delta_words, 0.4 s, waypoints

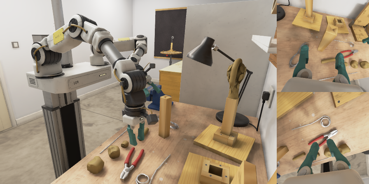R -3 329 487, 6 100 -6, -63 -1 -78, 22. L 71 268 786, 56 60 -57, -69 -4 -72, 72. Camera 466, 0 32 95, 100 0 0

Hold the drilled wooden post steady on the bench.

R right 23 down 69 near 26 tipnear 1 cw 3 tipright 2 L right 3 down 43 near 21 tipnear 11 cw 4 tipright 13
